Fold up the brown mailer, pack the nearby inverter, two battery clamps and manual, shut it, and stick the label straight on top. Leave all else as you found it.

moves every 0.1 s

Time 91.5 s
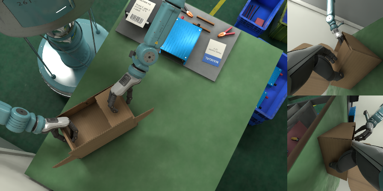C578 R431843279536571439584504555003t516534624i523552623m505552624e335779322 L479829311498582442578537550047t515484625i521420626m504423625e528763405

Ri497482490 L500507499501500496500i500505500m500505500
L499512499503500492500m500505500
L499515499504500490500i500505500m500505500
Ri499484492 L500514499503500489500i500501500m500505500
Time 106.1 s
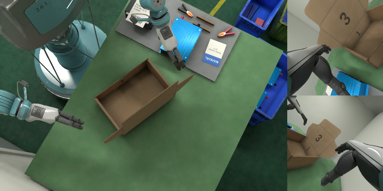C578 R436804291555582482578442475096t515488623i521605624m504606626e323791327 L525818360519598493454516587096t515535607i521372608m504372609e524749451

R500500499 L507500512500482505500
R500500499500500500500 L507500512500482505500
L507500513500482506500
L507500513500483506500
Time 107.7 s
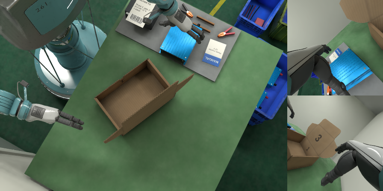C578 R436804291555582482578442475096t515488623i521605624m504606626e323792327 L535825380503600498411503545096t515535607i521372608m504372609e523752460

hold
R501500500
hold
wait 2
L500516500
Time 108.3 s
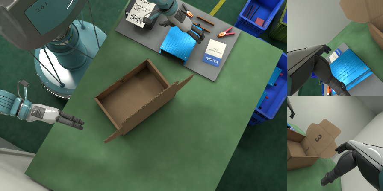C578 R436804291555582482578442475096t515488623i521605624m504606626e324792327 L535825380503600498411503545096t515535607i521372608m504372609e523752460

L499532500
L499534500
L500526500e499509492
L500519500e499506493
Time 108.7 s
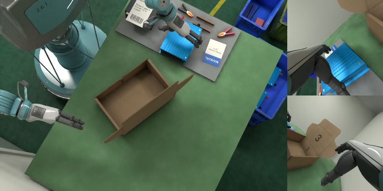C578 R437804291555582482578442475096t515488623i521605624m504606626e324792327 L535838379503600498411503545096t515535607i521372608m504372609e522758457

L500514500
hold
L500502500
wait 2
Lt500496504i500504504m500504504
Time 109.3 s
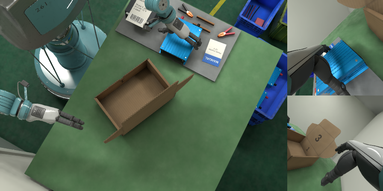C578 R436804291555582482578442475096t515488623i521605624m504606626e324792327 L535841379503600498411503545096t515535607i521372608m504372609e522759456

hold
Lt500496504i500505504m500504504
Lt500497503i500506504m500505504
Lt500497502i500501500m500505504
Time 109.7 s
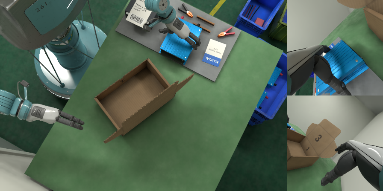C578 R436804291555582482578442475096t515488623i521605624m504606626e324792327 L535841379503600498411503545096t515530612i521377612m504377614e522759456

Lt500497502m500505504
Lt500497501m500505503
Lt500498501i500499499m500505503
Lt500498501i500498499m500501500
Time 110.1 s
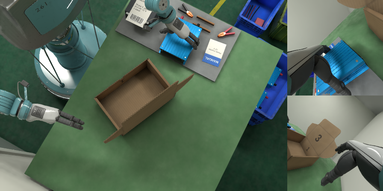C578 R437804291555582482578442475096t515488623i521605624m504606626e324792327 L535841379503600498411503545096t515527614i521376612m504382619e522759456

Lt500499501m500499500
Lt500499501
Lt500497502
hold
Lt500497502
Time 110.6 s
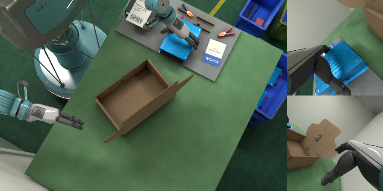C578 R436804291555582482578442475096t515488623i521605624m504606626e324792327 L535841379503600498411503545096t515523617i521375611m504381618e522759456

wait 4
Lt500499500i500502501m500503500
Lt500491503i500508504m500507502
Lt500501500i500505504m500505504
Lt500502500m500499500
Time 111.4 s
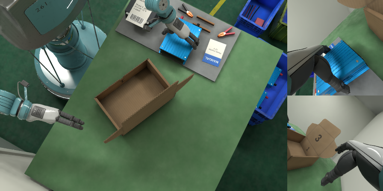C578 R437804291555582482578442475096t515488623i521605624m504606626e324792327 L535841379503600498411504545096t515519619i521379614m504384620e522759456

Lt500496502i500502501m500502500
Lt501481505i500510504m500508500
Lt501470506i500517506m500512502
hold
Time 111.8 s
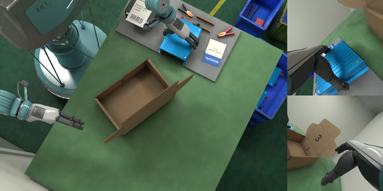C578 R436804291555582482578442475096t515488623i521605624m504606626e324792327 L535841379503600498411503545096t516511621i521382615m504385619e522759456

L499498501t500477504i500516506m500514503
L499494501i499516506m500515503
L499489500t500481503
L500487499t500480503
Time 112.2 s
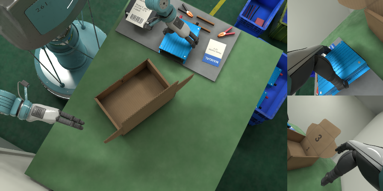C578 R437804291555582482578442475096t515488623i521605624m504606626e324792327 L535839380502600499411502545096t516510622i521386617m504388621e522758457

L501484498
L500484499t499477503i500511504m501510501
L500485500
hold
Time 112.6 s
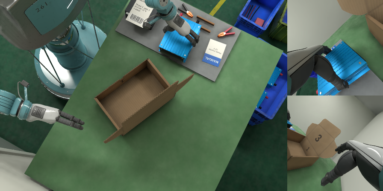C578 R437804291555582482578442475096t515488623i521605624m504606626e324792327 L535834380503600498411503545096t516510622i521386617m504388621e522756458

hold
hold
hold
L500475499
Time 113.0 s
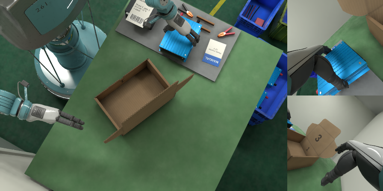C578 R437804291555582482578442475096t515488623i521605624m504606626e324792327 L535833380502600498411503545096t516510622i521386617m504388621e522756458

L499453499e503478507
L496445494500502499500e503475504
L489452487501505500500m500512502e503480497
L481467475500508501500e504488483
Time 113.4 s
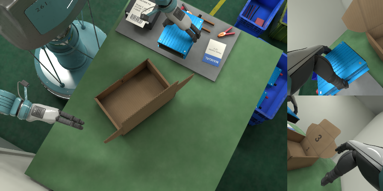C578 R437804291555582482578442475096t515488623i521605624m504606626e324792327 L532812375502600498413503549096t516509623i521385616m504387621e523747459

L472485464500510501500e504497468
L468495459499511501500e503501462
L467498458499512501500e501501461
L467501459499512502500e498504460
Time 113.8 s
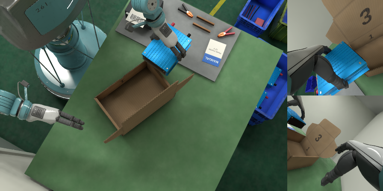C578 R437804291555582482578443475096t515488623i521605624m504606626e324792327 L518811358500600497422502563096t516509623i521385616m504387621e525747444

L468500458499511502500t498479502m501513502e495505459
L467500458499511501500e493504459
L467500459499511501500e491503460
L468501459499511501500e488504460
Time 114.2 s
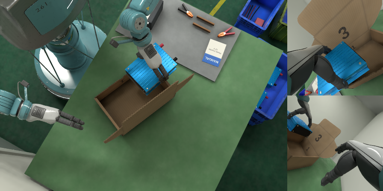C578 R437804291555582482578443475096t515488623i521605624m504606626e324792327 L504812340497600497434500575096t515509623i521385616m504387621e522749427

L468502458499509501500e485505460
L469504458499505501500e481506458
L471506461499502500500e479507460
L482504476e485505475
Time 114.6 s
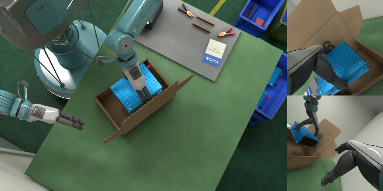C578 R436805291555582482578443475096t515488623i521605624m504606626e324792327 L491815322496600497439500579096t515509623i521385616m504387621e514752409

Le495502492
hold
hold
L500497500
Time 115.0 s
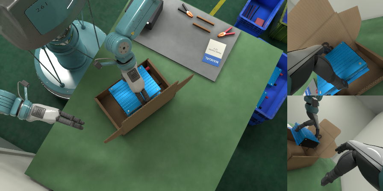C578 R437804291555582482578442475096t515488623i521605624m504606626e324792327 L491815322496600497439500579096t515509623i521385616m504387621e513753407

hold
L500497500t500480502m501514502
L500497500
hold
hold
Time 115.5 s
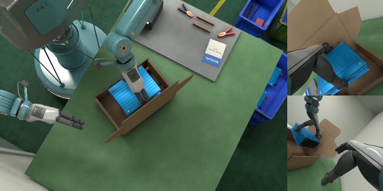C578 R437804291555582482578442475096t515488623i521605624m504606626e324792327 L491815322496600497439500579096t515509623i521385616m504387621e513752407

L500518498
L501538495
L500547497e489525495
L500542499e490521496
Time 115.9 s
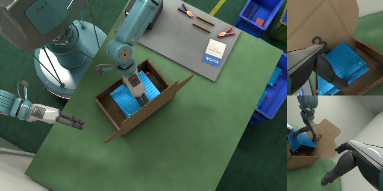C578 R437804291555582482578443475096t515488623i521605624m504606626e324792327 L491828320496600497439500579096t515509623i521385616m504387621e509760405

L499533501e492518498
L500524501e494513499
L500516501
L500510501
